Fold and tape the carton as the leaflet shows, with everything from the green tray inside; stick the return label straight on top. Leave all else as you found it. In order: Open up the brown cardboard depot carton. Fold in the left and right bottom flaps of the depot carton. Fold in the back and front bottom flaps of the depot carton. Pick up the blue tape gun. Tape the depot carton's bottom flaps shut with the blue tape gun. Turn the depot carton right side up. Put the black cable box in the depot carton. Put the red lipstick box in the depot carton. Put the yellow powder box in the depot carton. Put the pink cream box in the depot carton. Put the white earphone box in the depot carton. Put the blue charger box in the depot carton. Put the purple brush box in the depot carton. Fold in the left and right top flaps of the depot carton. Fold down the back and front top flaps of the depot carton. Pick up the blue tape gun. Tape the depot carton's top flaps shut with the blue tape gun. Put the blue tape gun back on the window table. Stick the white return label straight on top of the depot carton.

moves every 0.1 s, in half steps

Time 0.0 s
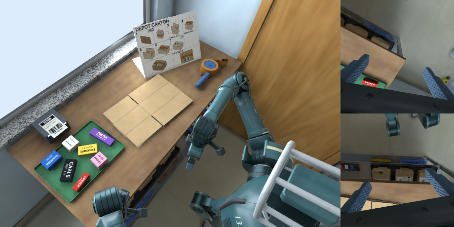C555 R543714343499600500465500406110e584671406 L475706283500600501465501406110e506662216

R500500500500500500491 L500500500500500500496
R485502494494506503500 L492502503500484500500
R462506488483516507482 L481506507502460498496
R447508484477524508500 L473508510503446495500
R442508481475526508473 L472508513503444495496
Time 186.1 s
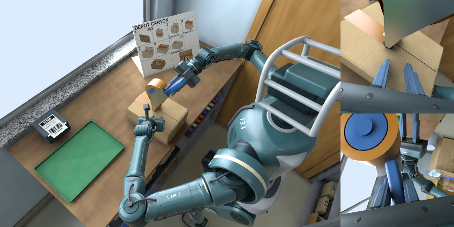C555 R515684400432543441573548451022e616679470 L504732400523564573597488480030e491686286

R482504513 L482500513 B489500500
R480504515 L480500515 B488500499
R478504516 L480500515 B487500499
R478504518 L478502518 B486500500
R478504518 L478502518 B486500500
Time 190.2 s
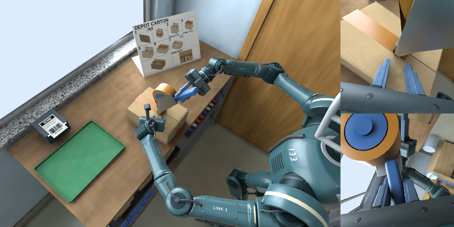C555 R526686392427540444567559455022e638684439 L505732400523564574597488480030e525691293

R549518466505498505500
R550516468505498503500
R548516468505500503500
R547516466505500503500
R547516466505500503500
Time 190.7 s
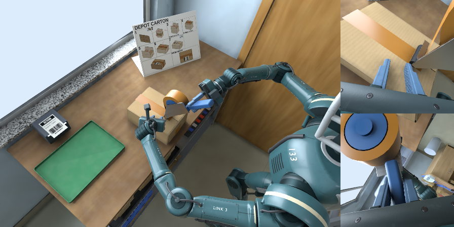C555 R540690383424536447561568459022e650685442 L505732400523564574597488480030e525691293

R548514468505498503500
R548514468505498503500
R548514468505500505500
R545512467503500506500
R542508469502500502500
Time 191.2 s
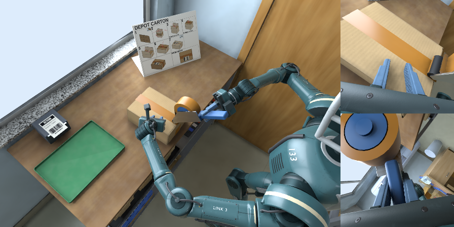C555 R553693374421532449554575463022e660688443 L505732400523564574597488480030e525691293

R538508472502500500500 L500506500
R536512474500498500500 L500508500
R531510479503498506500 L500510500
R522524484e520516497
R509538493503500506500e515520494
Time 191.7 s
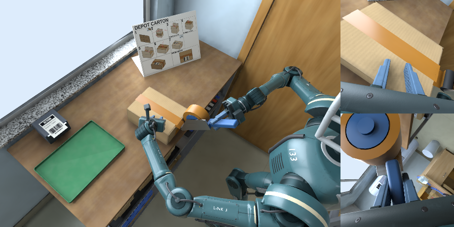C555 R563697368421533449554576464022e665692442 L505732400523563574597489479029e525691293

R496538503503500506500
R487530510505500505500
R478516516
R471502521503500504500
R478486516
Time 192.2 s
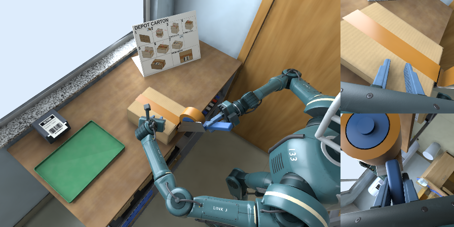C555 R559704371420531449553578465022e665694442 L505732400523563574597489480030e525691293

R489478508503500506500
R495482505
hold
hold
hold
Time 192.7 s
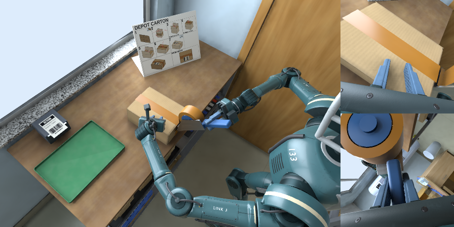C555 R558702371420531449553578465023e664693442 L505732400523563574597489480029e525691293

R497512505e502500500
R497526505
R495532505
R497534505505502503500
R497534505
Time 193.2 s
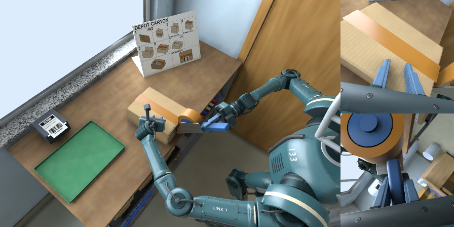C555 R557709371420531449552578465023e664695441 L505732400523563574597489480029e525691293

R495530507502500502500
R484508513497500494500
R473484520492502485500
R467474523489502481500e468452513
R467474523487502482500
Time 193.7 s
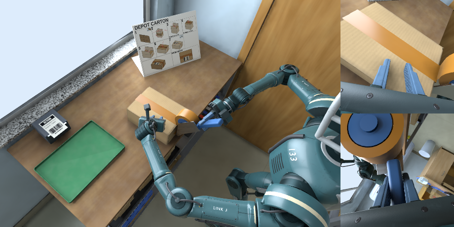C555 R552708375425538445563566459023e659689443 L505732400523563574597489480030e525691293

R466474526487502484500
R469476525490502485500
R493482509495502493500
R519488491
R533488477
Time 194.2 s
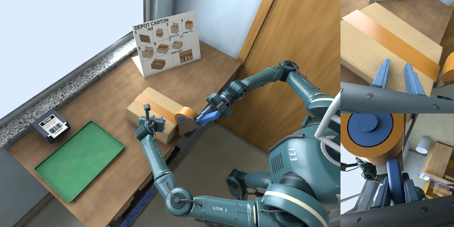C555 R551702376429541443569556454023e656684444 L504732400523563574597489480030e525691293

R533486477e517484505
R520492485
hold
hold
hold
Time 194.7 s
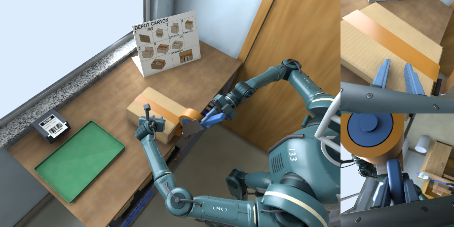C555 R555701373429541443569556454023e658682444 L504732400523563574597489480030e525691293

R482504515
R466510526
R464506526500500500500
R469500523500502498500
R473498520500502498500
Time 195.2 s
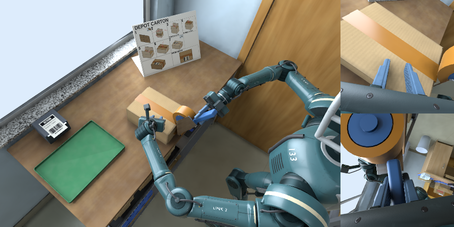C555 R547702378430542442570554454023e654684443 L504732400523563574597489480030e525691293

R474498518500500498500
R479500520502502502500
hold
hold
hold
R501514504510502511500
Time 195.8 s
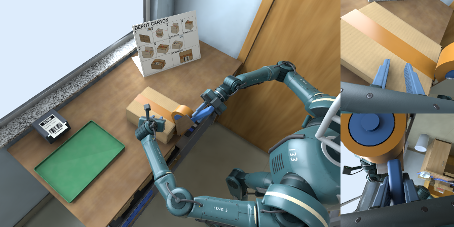C555 R545701379431542441572551453024e652684443 L504732400522563574597489480030e526691293

R510520498515502516500
R516522496515502518500
R516522498515502518500
R516520496515502518500
R516518496515502518500
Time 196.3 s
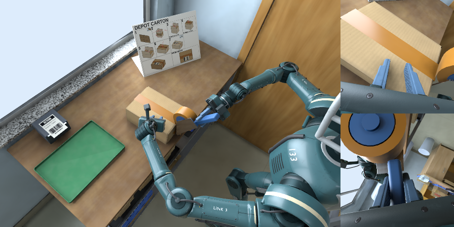C555 R550706376425537445563565459024e657686443 L504732400523563574597489480030e525691293

R517516493513500518500
R517512493511500517500
R508498497505500507500
R495482505500500498500e493478505
R482476513494500489500
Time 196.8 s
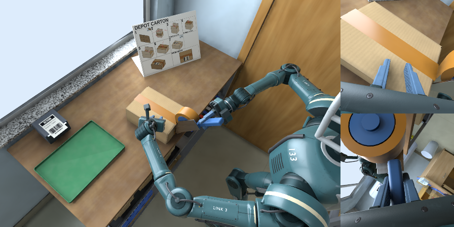C555 R553707375423535447558572462024e660687444 L504732400523563574597489480030e525691293

R473474518489500483500
R467472521487500482500
R471472521487502484500
R495480507493502491500
R521488489
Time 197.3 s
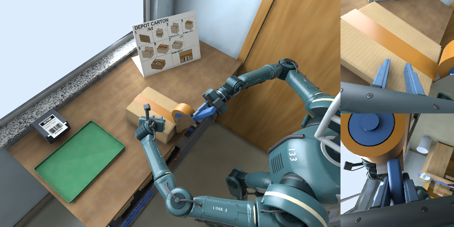C555 R547700379429541443569556455024e654681444 L504732400523563574597489480029e525691293

R533490477
R533492479e517484503
R520496487
hold
hold
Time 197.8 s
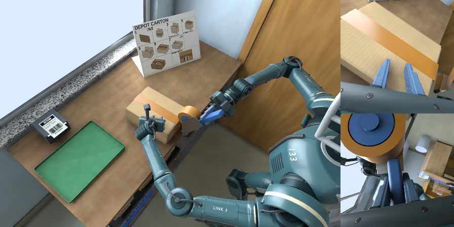C555 R553699375429541443569556455024e658679445 L504732400523563574597489480030e525691293

hold
R536468525500500500500 L499492494
R573442551 L494476489498500498506
R581452566506502497500 L488464486496498501500
R570480570509502493500 L484468488494496503513
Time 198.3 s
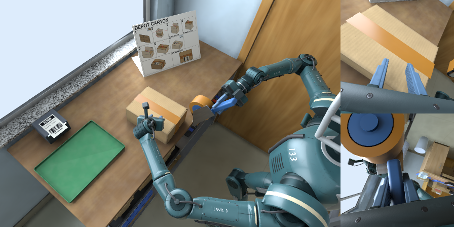C555 R567691386430545445570555455023e673675446 L503727397522565573597488481040e524688291

R551520583516506483500 L474480492488494504500
R541554597521510477500 L467486493485492506516
R540568601524512472500 L467488493485490506500
R540572601525512468500 L467490493485488506513
R543566596529514465500 L469494493487490506500
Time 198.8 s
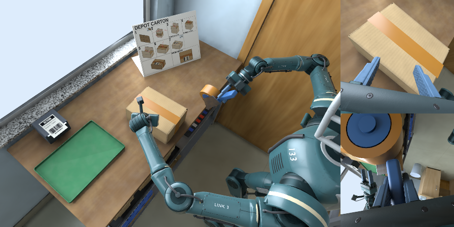C555 R578707413440571463579544458022e685673444 L494723395512575565599492491069e523681294

R551560591533516463500 L472498492489492506509
R556552586534516460500e500486500 L474500490489492506500
R560548586534516458500e492488501 L476500490489494506507
R560548584534518456500e488490504 L474500490491494505500
R559550582536518456500 L476502490490494504506
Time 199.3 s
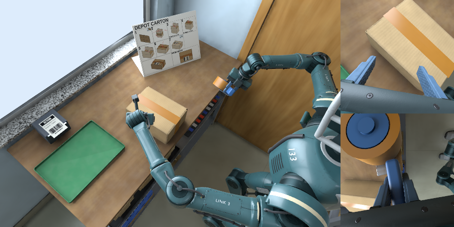C555 R593722436471596497586525455022e685670444 L486724393504582557600496498088e523677297

R557550578536516458500 L478502491490494504500
R556554576536516458500 L481500493492494503505
R554556573536518456500 L485502492494496503500
R553554569536518456500 L485502492494496503504
R553554567536516456500 L485502494494496503500
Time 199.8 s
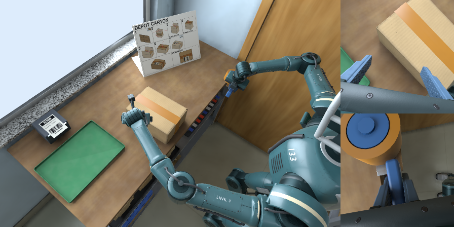C555 R608738457512595530584506446022e677672446 L481724391499586552600499503100e524675300

R550550563534516458500e446516502 L487502494494496503500
R530528538522510474500e466508501 L491500495
R510506513511502492500e486502500
hold
hold
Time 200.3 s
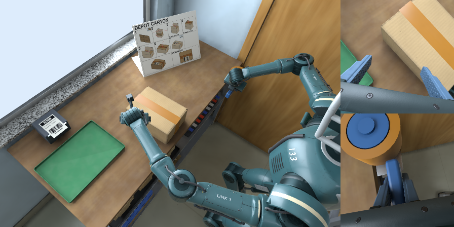C555 R613743464528587540581501442022e670674446 L480724390498587550600500505100e524674301

R500498500504500497500 B501500500
B508500500
B521500501
R498498502502500498500 B535500501
L496506503 B546499501
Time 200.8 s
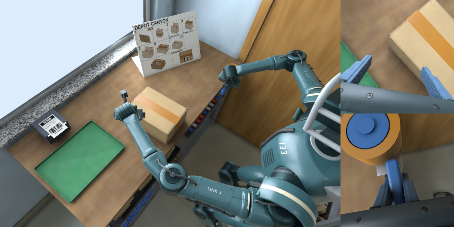C555 R604743470528587540581501442022e663674451 L471724396498586550600500505100e518674306

B554499501
B558499501
R500498500504500497500 B557500501
B552500501
B543499501
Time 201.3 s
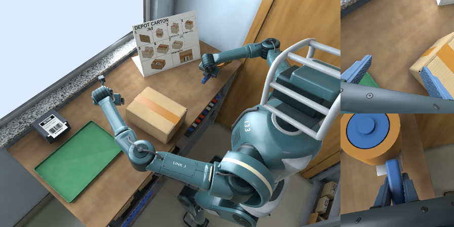C555 R579744489529587541582500442022e638675470 L446725415498587550600500505100e493674324

B531499501
B517500501
hold
hold
hold
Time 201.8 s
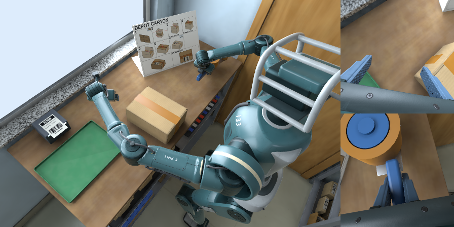C555 R574743493529587541582500442022e631675476 L442724418497587550600500505100e486674330

hold
hold
hold
hold
L536488494502498500500
L571478489502496502500
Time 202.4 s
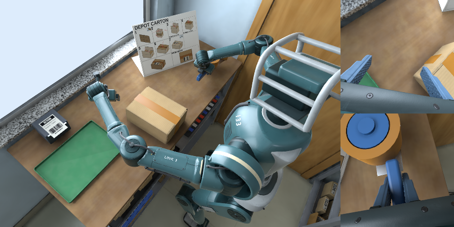C555 R574744493529587541582500442022e631675475 L445723418497586550600500506100e486674326

R497492496500500500500 L587474484504496501503
R491478491495498507500 L599478485504496499500
R478458487486498514500 L609482485504494499500
R464430479473496524500 L611486485504494499500
R451410471462494532500 L603494484504494499500
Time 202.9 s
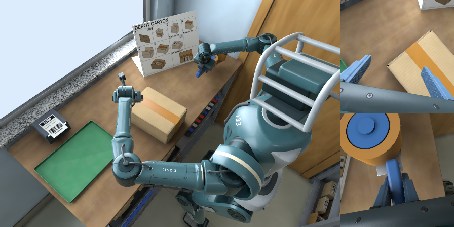C555 R569735490517594529583502444022e634672476 L472718414494584553599501511103e483670310

R440402463461494534500 L595498485504496499500
R429404458465494534500 L585500487502496500500
R416412452468494531500 L571500491502496500500
R407418446470494529500 L562500492
R402422444470494527500e447484500 L555500491502498500500
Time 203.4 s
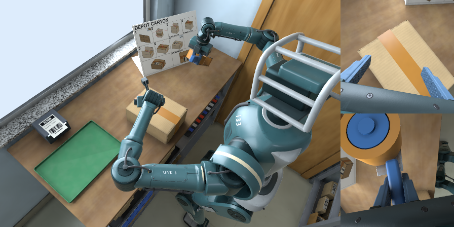C555 R548710477486599492585508447022e631667476 L495717411491583555599501515103e483669308

R400422445472496527500e443484499 L553500492502498500500e499496504
R396424445472496527500e439490495 L551502492502498500500e499496508
R395428448472496527500e432494492 L545504493502498500503e500504510
R389434452472496527500e425498487 L536510494502498500500e500506510
R384438457472496527500e416500479 L528512496
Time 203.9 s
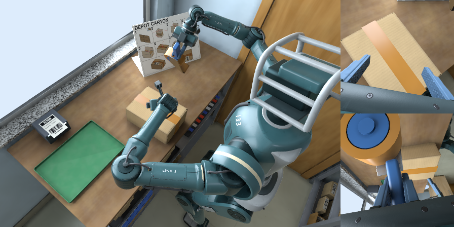C555 R520690462464585463584513448022e612665474 L507719409490582557598500518106e483670310

R382440460472496527500e413500471 L524514496
R383440462472496529500e414498465 L522514497502498500500
R384440459472496529500 L524514496
R388448457473498524500 L522516497
R401470449479498520500 L516512498
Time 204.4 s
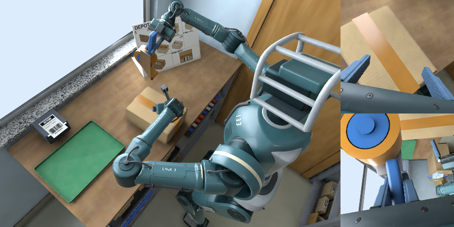C555 R488674450448560439583519447022e585664462 L514723408489581558598500518106e483672312

R415494438486498514500 L510506498
R430514430493500509500
R443528430497502505500 L502502500
R461540445498500500500 L500514500
R480546463498500498500 L500528500
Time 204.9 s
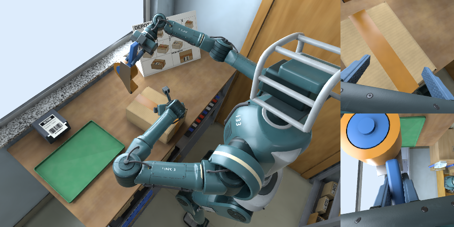C555 R470678432445551434582520447022e571667450 L515725408489581558598500518106e483674312

R497546480498500498500 L500534500
R511542490498500498500 L502536500
R517530493 L502530500
R519520489 L500520500
R517514489 L500510500
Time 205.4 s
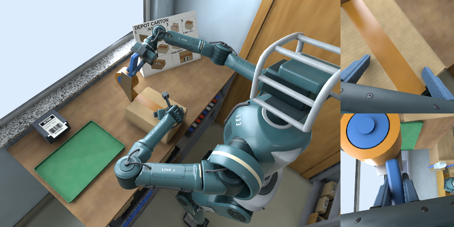C555 R471688428445550433582518446022e575674454 L515733408489581558598500518106e484679312

R515514490
R513518492
R511520492
R507524495
R508524497
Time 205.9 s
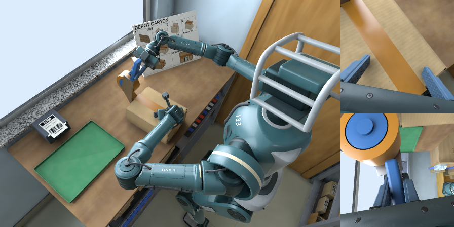C555 R473693427444549434582521446022e579679456 L515733408489581558598500518106e484679312

R506514497
hold
hold
R504496497
R506486497
